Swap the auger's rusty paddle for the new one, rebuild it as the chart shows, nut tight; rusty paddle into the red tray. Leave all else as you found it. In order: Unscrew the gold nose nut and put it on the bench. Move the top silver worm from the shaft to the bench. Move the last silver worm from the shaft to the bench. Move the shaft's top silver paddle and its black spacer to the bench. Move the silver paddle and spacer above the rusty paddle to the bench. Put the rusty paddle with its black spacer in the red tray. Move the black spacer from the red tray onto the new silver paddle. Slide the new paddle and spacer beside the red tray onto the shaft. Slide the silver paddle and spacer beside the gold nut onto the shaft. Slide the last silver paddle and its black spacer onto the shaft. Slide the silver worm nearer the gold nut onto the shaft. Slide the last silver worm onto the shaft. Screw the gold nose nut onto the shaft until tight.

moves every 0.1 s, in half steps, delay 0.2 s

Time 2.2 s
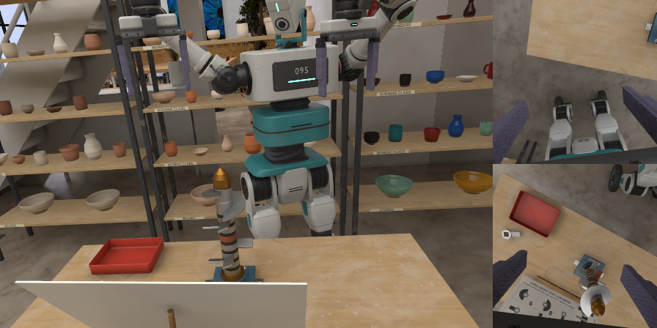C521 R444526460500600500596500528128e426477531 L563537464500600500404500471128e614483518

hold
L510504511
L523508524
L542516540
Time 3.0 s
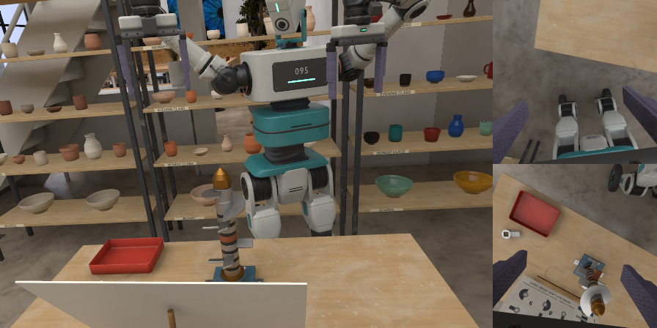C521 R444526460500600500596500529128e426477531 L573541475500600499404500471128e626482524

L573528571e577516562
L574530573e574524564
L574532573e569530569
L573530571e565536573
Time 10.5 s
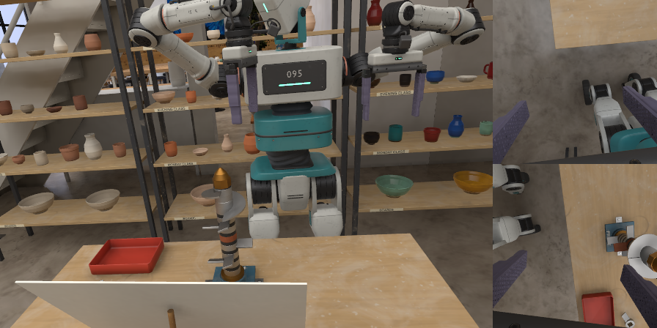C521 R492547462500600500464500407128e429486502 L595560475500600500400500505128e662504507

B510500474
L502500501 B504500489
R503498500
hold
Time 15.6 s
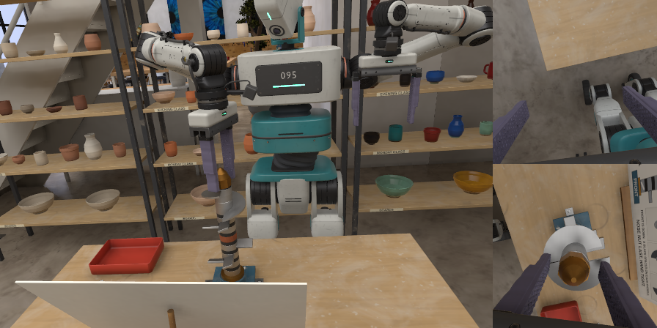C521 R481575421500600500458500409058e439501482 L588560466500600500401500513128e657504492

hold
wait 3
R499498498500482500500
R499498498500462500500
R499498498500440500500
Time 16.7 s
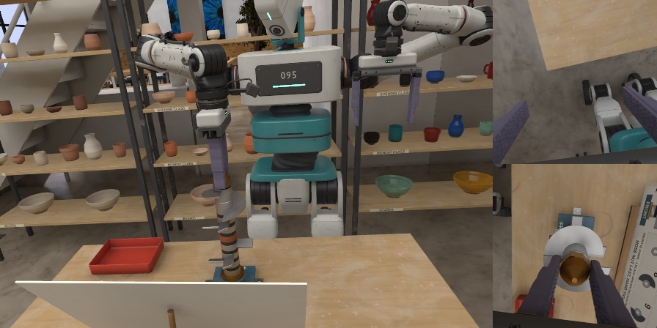C521 R481575421500600500507500400038e437504482 L588560466500600500401500513128e657504492

R500498496500382500500
R500498496500382500500e498512497
R500498496500382500500
R500498496500384500500e498512497
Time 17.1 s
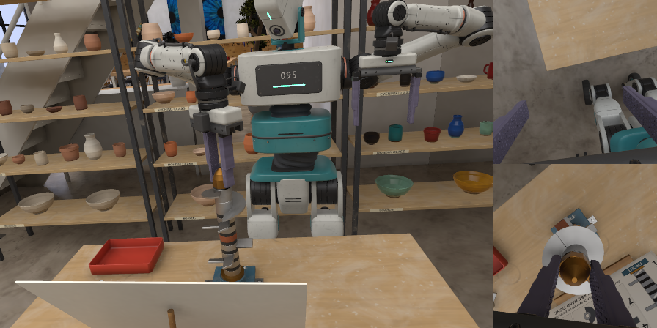C521 R481575421500600500575500433038e436507481 L588560466500600500401500513128e657504492

R501498495500384500500
R501498495499382498500e499508498
R501498495499382498500
R503498493499382498500
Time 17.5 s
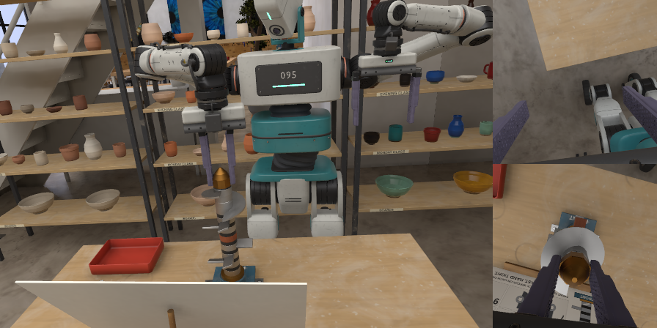C521 R481575421500600501597500526038e436510480 L588560466500600500401500513128e657504492

R503498493499382498500e497508499
R504498495499382498500
R504498495499382498500
R504498495499382498500e499508498
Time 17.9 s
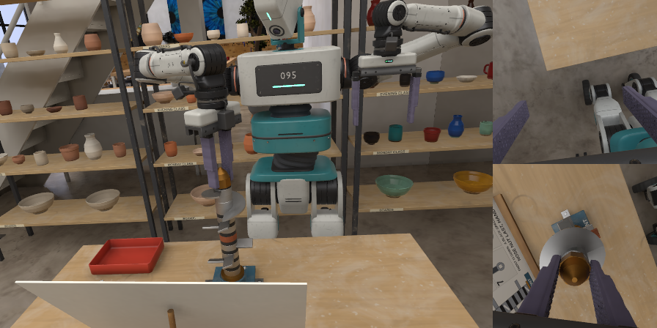C521 R480575421499600500551500586038e435512480 L588560466500600500401500513128e657504492

R505498497499382498500
R505498497502382499500
R503498498502382499500e504506495
R503498498500382500500
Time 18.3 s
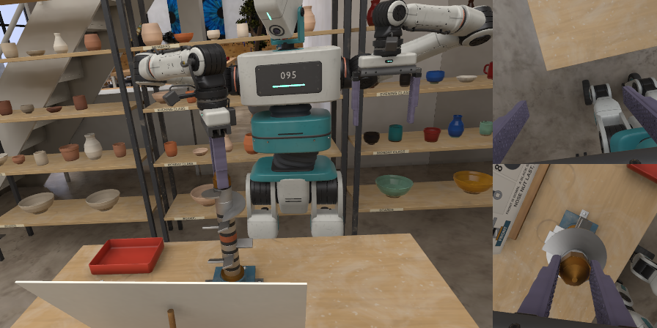C521 R480575421500600500455500589038e435515479 L588560466500600500401500513128e657504492

R503498498500382500500
R503498498500382500500e502508496
R502498499500384500500
R502498499500396500500e500502500
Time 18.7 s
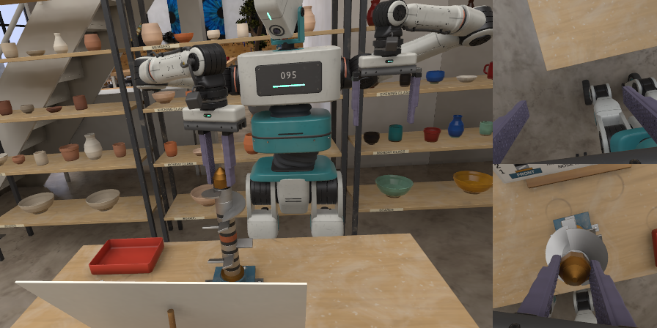C521 R481575421500600500402500522038e435516479 L588560466500600500401500513128e657504492

R502498499500416500513
R502498499500452500500
R500498500500484500500
hold
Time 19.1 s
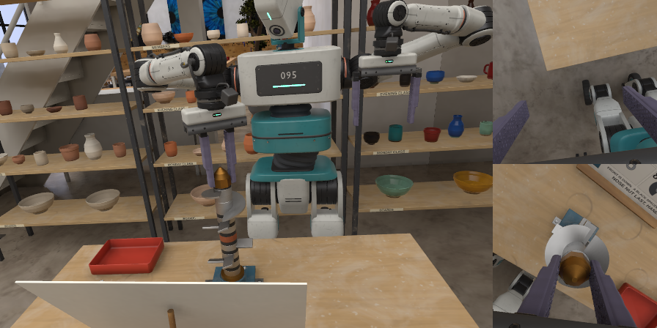C521 R481575421500600500410500457038e435517479 L588560466500600500401500513128e657504492

hold
hold
R500502500500540500500
R500502500500580500500e499492503
R498500501500602500500
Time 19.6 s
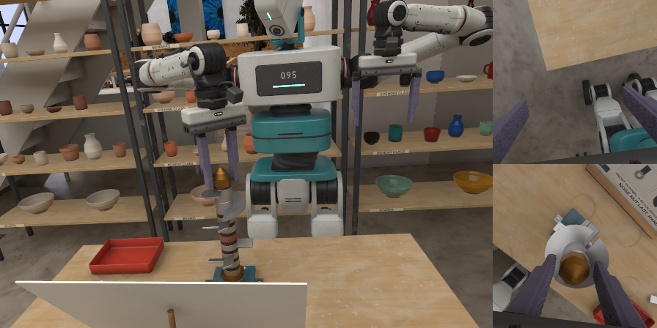C521 R481575421500600500413500451051e434517479 L588560466500600500401500513128e657504492

R500498500500612500500
R500500500500616500500e501492502
R500502500500616500500
R501500502500616500500
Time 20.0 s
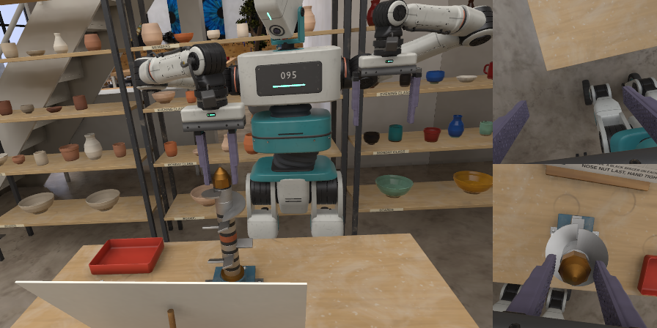C521 R481575421500600500405500531051e435515479 L588560466500600500401500513128e657504492

R500500500500616500500e503490501
R500500500500616500500
R500500500500616500500e503490501
R500500500500616500500
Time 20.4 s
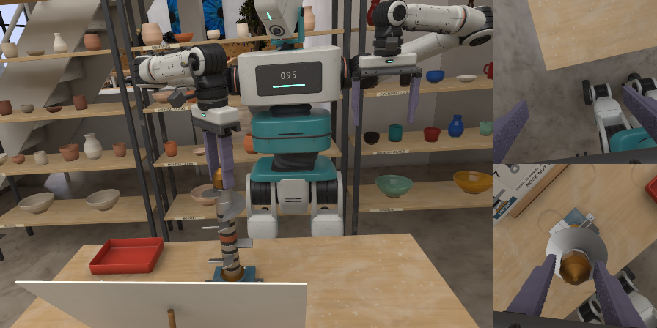C521 R481575421500600500464500593051e435514480 L588560466500600500401500513128e657504492

R500498500499616498500e501488502
R500500500500616500500
R500500500500618500500e504486502
R500500500500616500500
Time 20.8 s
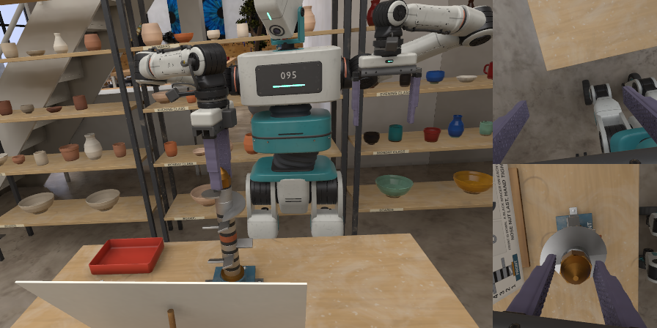C521 R481575421500600500550500587051e435512480 L588560466500600500401500513128e657504492

R500500500500616500500
R501500502500616500500e502488503
R500500500500616500500
R500500500499616498500e502486503
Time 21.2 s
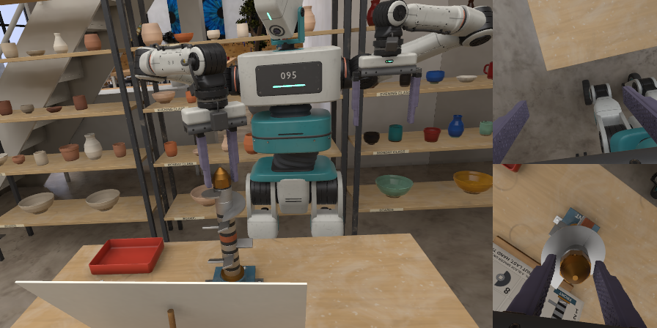C521 R481575421500600500596500527051e436510480 L588560466500600500401500513128e657504492

R500500500499616498500
R498498501500608500500
R500500500500592500478e505486501
R500502500500554500500
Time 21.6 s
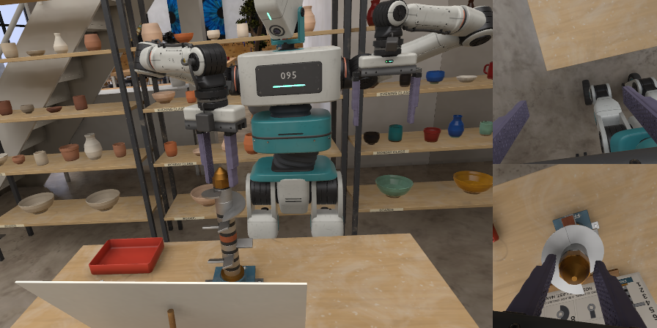C521 R481575421500600500582500442051e436507481 L588560466500600500401500513128e657504492

R500500500500518500500
hold
hold
hold
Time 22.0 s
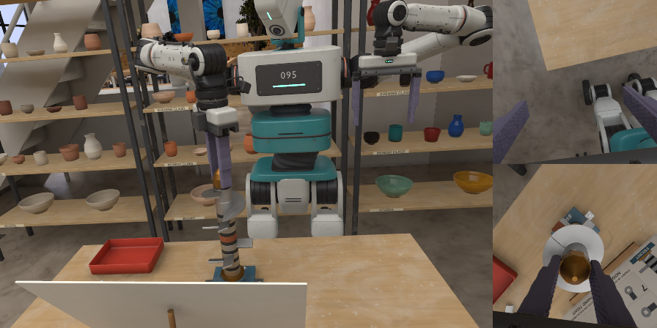C521 R481575421499600500549500413039e437505481 L588560466500600500401500513128e657504492

R502500499500494500500
R502500499500460500500
R502500499500422500500
R502500499500398500500e496512498
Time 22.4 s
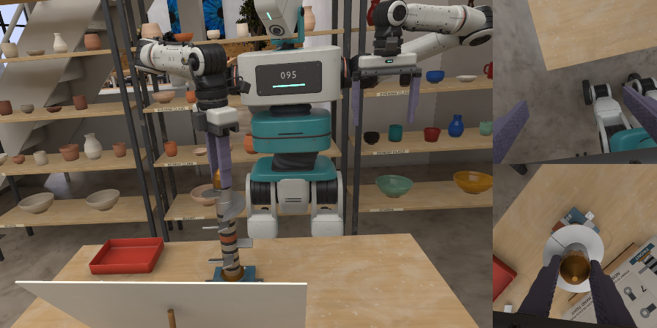C521 R481575421499600500554500416038e437505481 L588560466500600500401500513128e657504492

R500498500502386499500
R500498500502382499500e496510500
R500498500500384500500
R500498500500384500500
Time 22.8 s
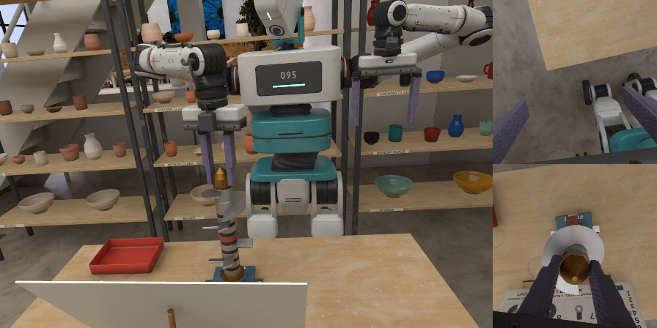C521 R481575421500600500599500490038e436508481 L588560466500600500401500513128e657504492

R500498500500384500500e500510496
R500498500500384500500
R499498498500384500500
R499498498500384500500e501506497
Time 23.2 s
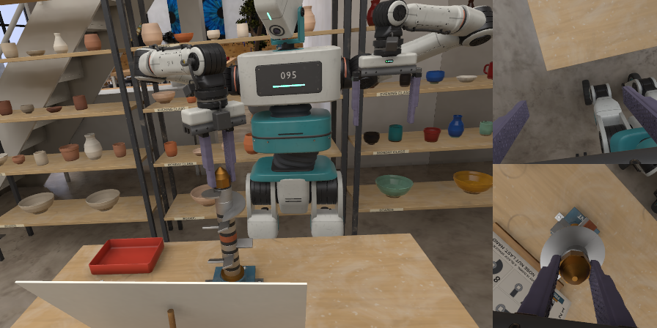C521 R481575421500600500579500562038e435511480 L588560466500600500401500513128e657504492

R499498498500384500500
R499498498500384500500
R499498498500384500500e501506497
R499498498500384500500
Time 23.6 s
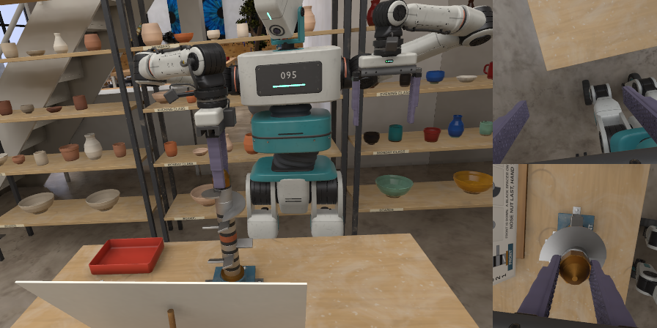C521 R481575421500600500502500600038e435513480 L588560466500600500401500513128e657504492

R499498498500384500500
R499498498500384500500e500504500
R499498498500382500500
R501498497498382501500
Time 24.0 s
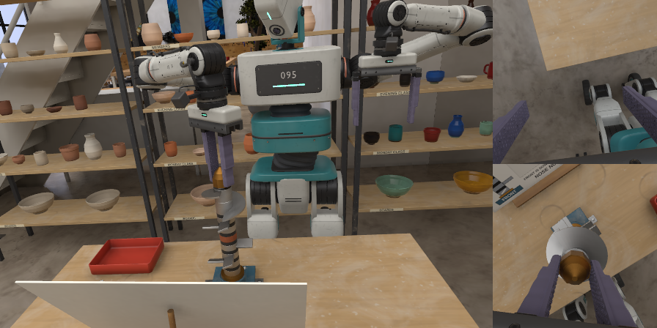C521 R481575421500600500417500556038e434515480 L588560466500600500401500513128e657504492

R501498497500386500500e502502499
R501498497500394500500
R501498497498408501513
R501500497500444500500
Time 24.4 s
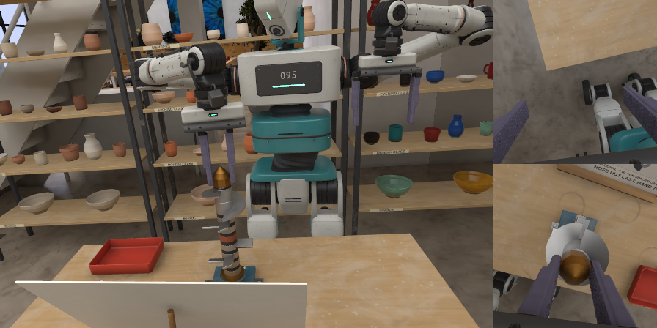C521 R481575421500600500401500483038e435516479 L588560466500600500401500513128e657504492

R501500497500480500500
hold
R500500500
hold
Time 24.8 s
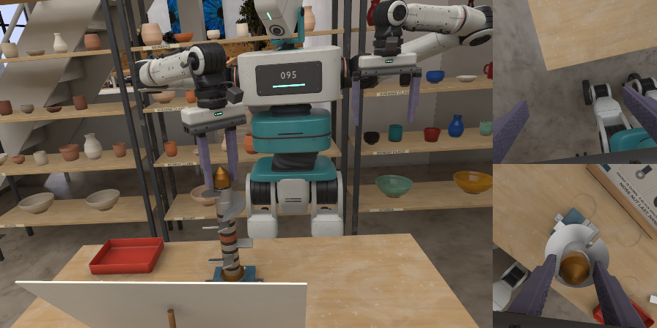C521 R481575421500600500413500450051e435517479 L588560466500600500401500513128e657504492

hold
hold
R500500500500540500500
R500500500500582500500e499492503
R500500500500604500500
